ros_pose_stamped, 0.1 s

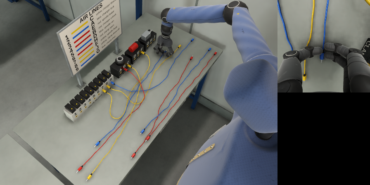R 801 -664 854, 1 0 -100, 98 17 1, 3, tips 0 -15 158, 15 10 160, -15 12 160. Base. Camera 125 410 2230, 36 -42 -83, -76 -65 0
pose: {position: {x: 0.8005, y: -0.6640, z: 0.8538}, orientation: {x: 0.643, y: 0.766, z: 0.004, w: 0.005}}
gripper: {position: 0.0032}
thumb: {thumb_x: 0.0000, thumb_y: -0.0147, thumb_z: 0.1582}
index: {index_x: 0.0152, index_y: 0.0099, index_z: 0.1596}
middle: {middle_x: -0.0152, middle_y: 0.0120, middle_z: 0.1600}
base: {forward: 0.0000, left: 0.0000, turn_left: 0.000}

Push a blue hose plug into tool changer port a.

pose: {position: {x: 0.8005, y: -0.6638, z: 0.8546}, orientation: {x: 0.643, y: 0.766, z: 0.004, w: 0.004}}
gripper: {position: 0.0002}
thumb: {thumb_x: 0.0000, thumb_y: -0.0107, thumb_z: 0.1573}
index: {index_x: 0.0152, index_y: 0.0075, index_z: 0.1592}
middle: {middle_x: -0.0152, middle_y: 0.0083, middle_z: 0.1590}
base: {forward: 0.0001, left: 0.0000, turn_left: 0.000}
